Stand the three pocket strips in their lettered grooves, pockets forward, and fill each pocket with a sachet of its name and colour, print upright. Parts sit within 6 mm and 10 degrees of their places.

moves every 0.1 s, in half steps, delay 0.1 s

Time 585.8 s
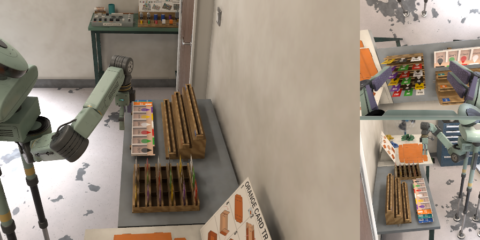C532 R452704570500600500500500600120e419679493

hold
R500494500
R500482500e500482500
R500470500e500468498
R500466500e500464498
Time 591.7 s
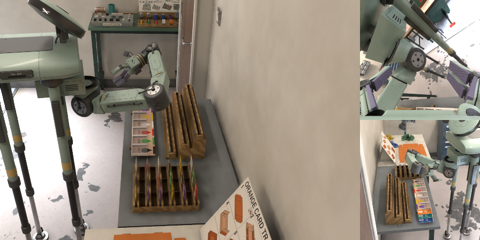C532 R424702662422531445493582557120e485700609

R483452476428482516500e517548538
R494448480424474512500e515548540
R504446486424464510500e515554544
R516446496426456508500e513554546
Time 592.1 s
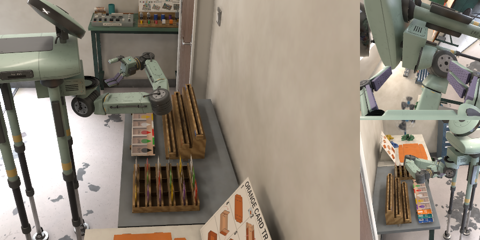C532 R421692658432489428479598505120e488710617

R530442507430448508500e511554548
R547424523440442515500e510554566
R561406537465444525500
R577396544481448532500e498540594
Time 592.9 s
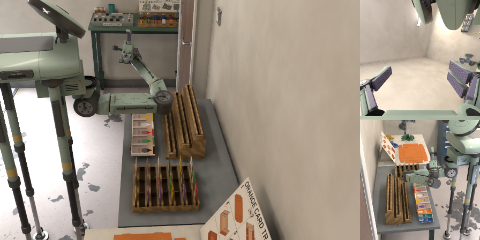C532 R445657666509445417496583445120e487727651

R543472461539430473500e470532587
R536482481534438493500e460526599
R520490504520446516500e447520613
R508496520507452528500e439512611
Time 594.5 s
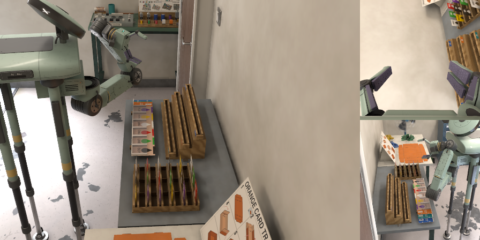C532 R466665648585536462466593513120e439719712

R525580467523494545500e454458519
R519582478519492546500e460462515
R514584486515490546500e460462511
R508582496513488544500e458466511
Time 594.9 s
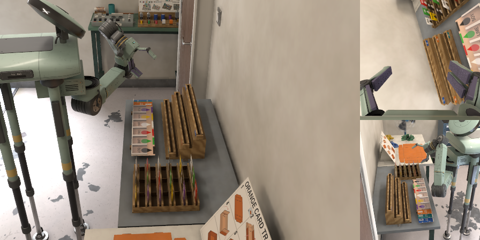C532 R471683642569567474437574523120e430711715

R502578504513488542500e460468509
R498576508511486540500e462470507
R494574512509484540500e462472507
R490568516507484538500e464474505
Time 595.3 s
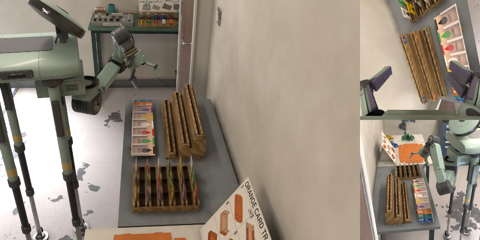C532 R472700643547587487415549521120e421704717

R486564518505484536500e466474501
R484560520505484534500e468480503
R482552520505484530500e472480501
R480546518503484528500e474482501
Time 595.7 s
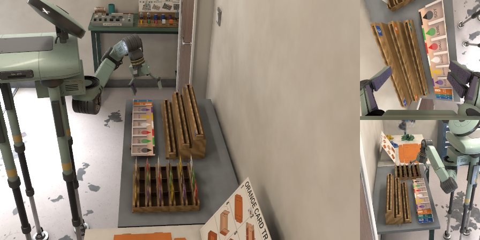C532 R469714647524597495404524511120e414699717

R480542518503484526500e472482501
R480538516503486524500e476482499
R480534514503488522500e482486498
R482528514500488518500e482492500
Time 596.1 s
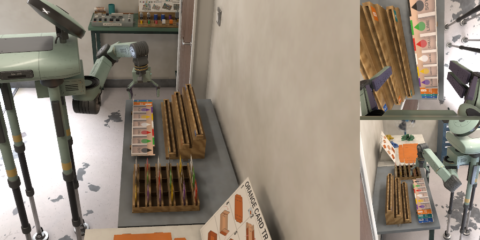C532 R465723651505600499400505500120e409696717

R484522512500490514500e484494500
R486518510500492512500e486492498
R488516506500492510500e490492498
R492512504500494508500e494494498
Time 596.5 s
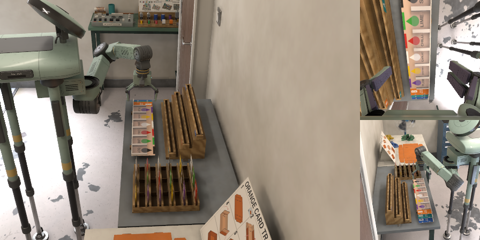C532 R461727653495600499400495493120e406695717

R494506504500498506500
hold
hold
R500502500500498500500
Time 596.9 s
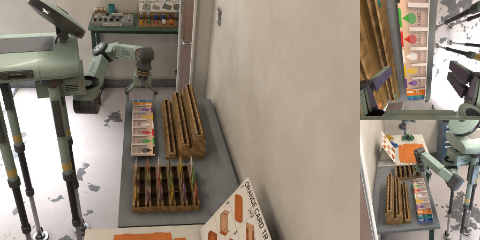C532 R460729654491600499401491491120e406694717

hold
R500500500
R500512500e494494498
R504546502e480486496
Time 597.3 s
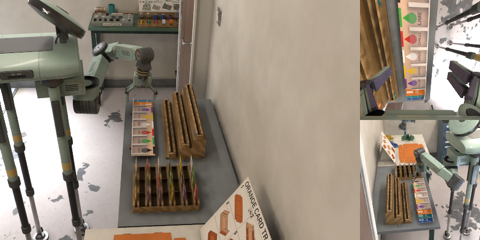C532 R460729654491600499401491490120e405694717

R506572504e484500498
R508574502
R508570502
R508566502
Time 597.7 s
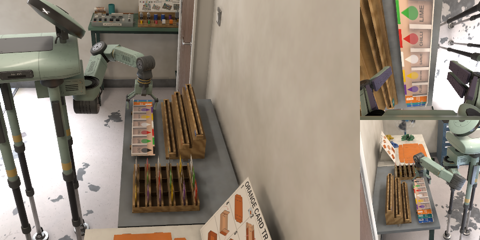C532 R462743654491600499401491490120e404697718

R508560502
R508554500502500498500
R506542500
R504520500
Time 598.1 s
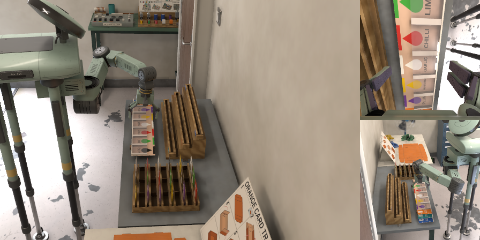C532 R463756654491600499401491490120e405702719

R500504500500500500500
hold
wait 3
R500500502
hold
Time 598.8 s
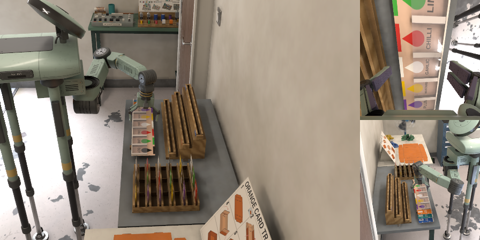C532 R464757654491600499401491490120e405702719

hold
hold
R496520500
R494540500
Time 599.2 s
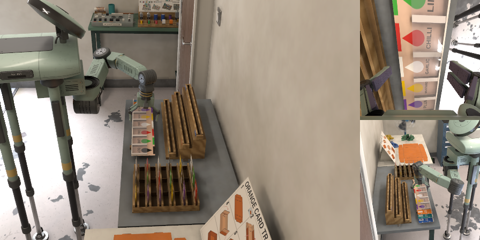C532 R463760655491600500401491490120e405703719

R494546500
R500538500
R510522502
R520508502
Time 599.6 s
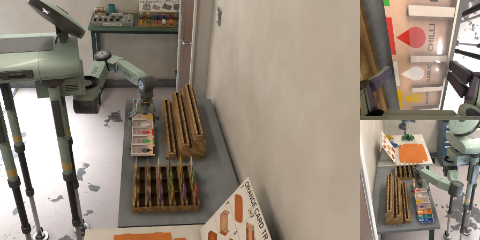C532 R463767655491600499401491490120e405707720

R524500501
R522498501500500502500
R514492502498500516500
R504486500497500532500
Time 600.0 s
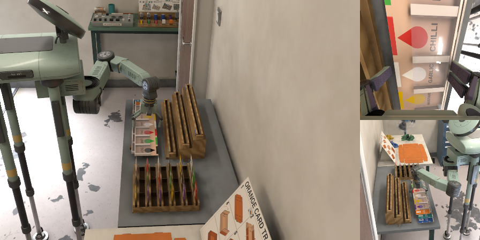C532 R468766655486599499401486490120e411706719

R498482500495500548500e572464480
R500478500495500556500e583450470
R504476500495500558500e589452462
R504476500495500558500e585466460
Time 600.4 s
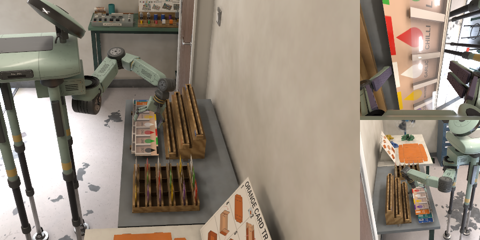C532 R468762655450586495414449491120e428698713

R506478500495500552500e575490466
R506482500495500540500e559494471
R500492500497500524500e534486479
R494498500e510480488
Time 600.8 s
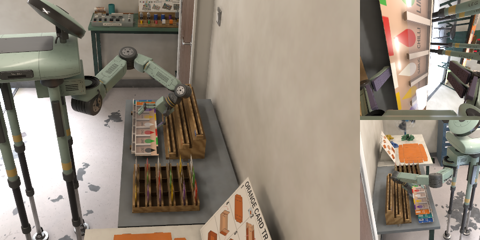C532 R469758655426567493434426494120e440695707

R492498500
R492494500
R494474498
R494452498
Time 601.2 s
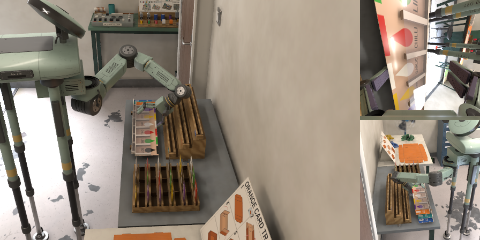C532 R467756655426567493434426494120e439692707

R488440498
R478440499e472474503
R466444497502500494500e458472507
R458452497502500486500e438464509
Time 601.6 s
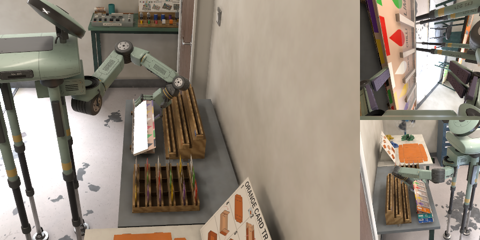C532 R463743655428569493432427493120e432685707

R450468495503500470500
R448484495503500456500e391484523
R450494495505500452500e391516531
R460500497503500458495
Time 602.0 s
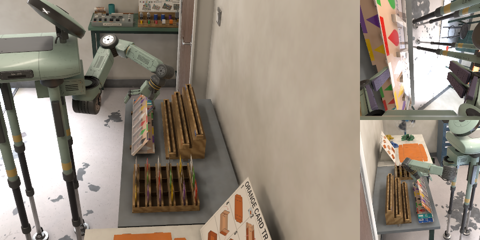C532 R452739654450587496414450491120e411682711

R478506499501500470500
R492508500502500480473
R504506500502500490500
R508504500500500496470
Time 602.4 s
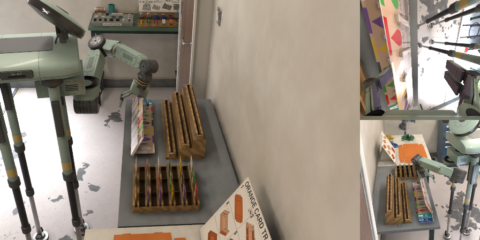C532 R449740653466594498406466491102e401684713

R510502500
R510500502498500502474
R512498502
R514500502500500500479
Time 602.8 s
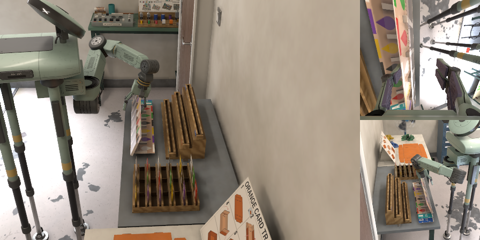C532 R451740654465594497407465491066e403684713

R516502502
R516502502500500500477
R516502502
R516502502500500500479
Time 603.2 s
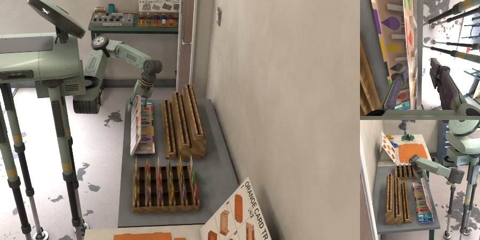C532 R455740654465594497407465491040e406684713

R514504500
R514506502500500498477
R514506502
R514506502500500500479
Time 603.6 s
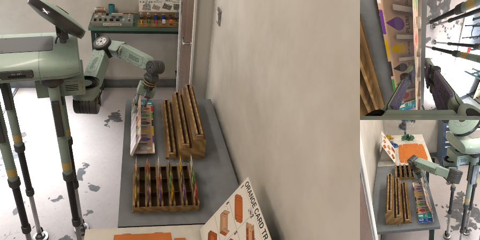C532 R458741654466594497406466491013e409685713

R512506500
R512506500
R506504502
R502500502500500498500
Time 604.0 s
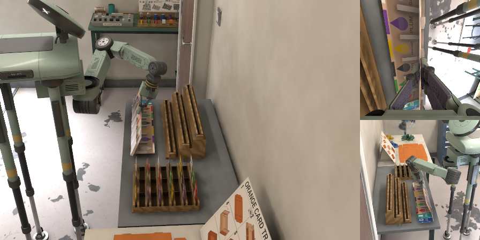C532 R460742654465594497407465491002e411685713

R502482500502500492500
R502460500502500484500e470480495
R500448500502500480500
R500452500502500484500
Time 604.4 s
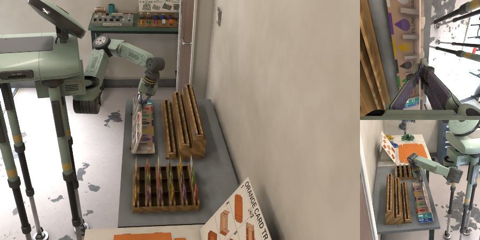C532 R461735654475597498404475491001e406682712

R500468500502500490500
hold
hold
hold
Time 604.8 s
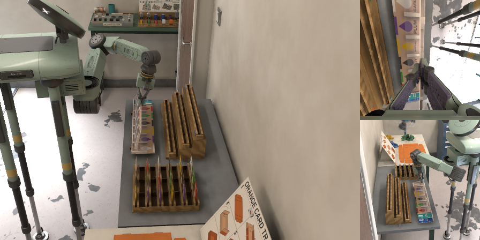C532 R461731654479598499403479491001e403681712

R534490507500500496500
R568478516500500490500
R591472522500500486500
R595472524502500484500e542488489
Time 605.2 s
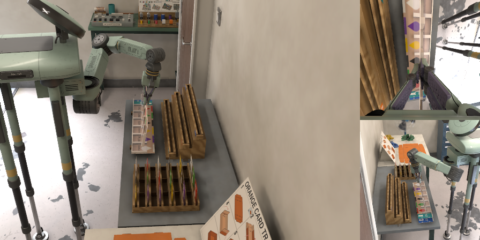C532 R472728657485599498402485491001e410681711

R599474524504500484500
R601478522504500486500
R601482522502500488500
R601486524504500490500
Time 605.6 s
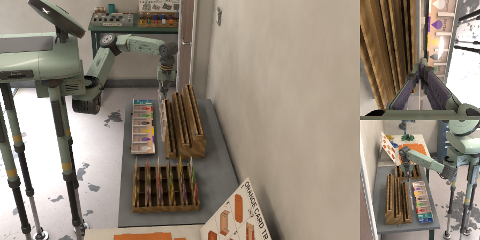C532 R494723662494600500401494490001e421679708

R599492522504500490500
R590498518504500492500
R562514513502500494500
R530530507
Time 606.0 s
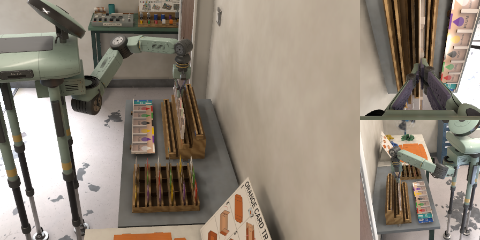C532 R512723666498600502400498490001e433680704

R510530504502500496500
R502520500
R500516500
R500516500
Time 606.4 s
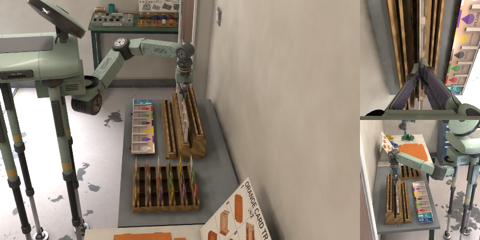C532 R513728666500600502400500490001e434682705

R500512496
R500506492
R500508496496500500500
R500512502494500500500
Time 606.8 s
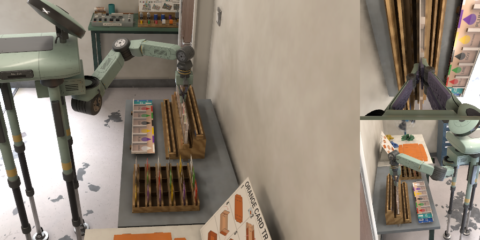C532 R513730666500600502400500490001e434683706

R500520504
R500524504
R500518502
hold
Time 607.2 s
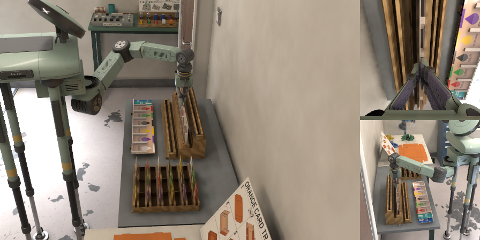C532 R513734666500600500400500490001e433686707

hold
R500504500500500500510
hold
hold
hold
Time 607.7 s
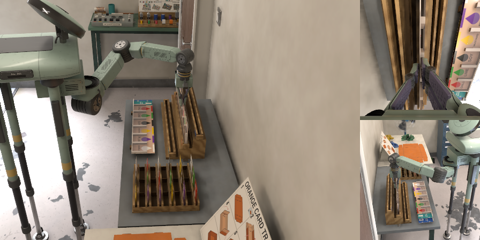C532 R513735666500600500400500490014e433686707

hold
hold
R500482500
R498450500
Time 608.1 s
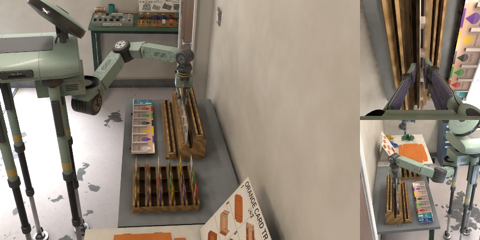C532 R513733666500600500400500490016e433686707

R476448499500500500540
R440480495500500502540e454482509
R410518494500500506540e432496522
R392544493498500506540
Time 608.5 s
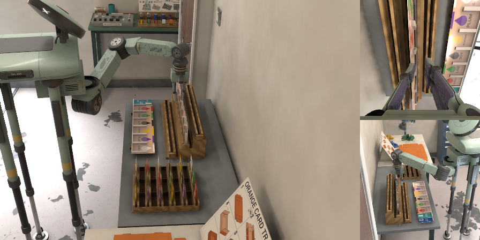C532 R502729666498600500400499490031e425682708

R388556491498500506540
R384558491498500508540
R384560491500500508540
R388564491500500508540
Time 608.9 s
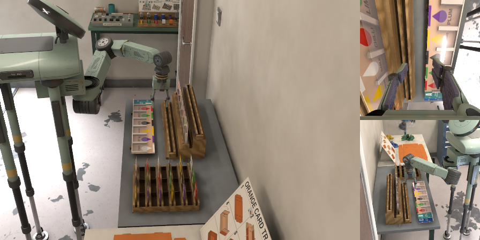C532 R478741664495600500401495490067e406687714

R408566492498500506540
R440566495498500506540
R466566497498500504536
R486560498
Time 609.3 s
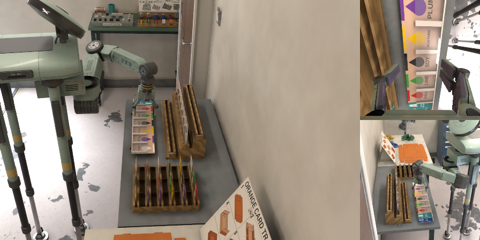C532 R463755662492600499401492490102e396694717

R494544500
R498520500
hold
hold
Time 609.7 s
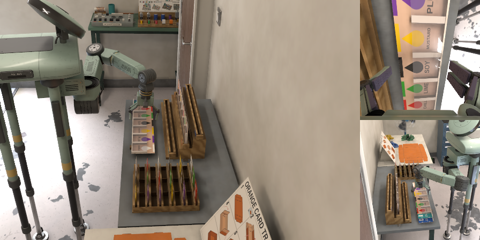C532 R463760662491600499401491490120e396697718

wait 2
R498520500
R494540500e500510502
R494546498
R500536500
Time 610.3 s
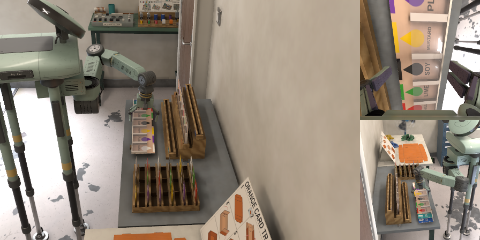C532 R462766662491600499401491490120e396699718

R510522500
R520508502
R524502501
R522498501500500504500
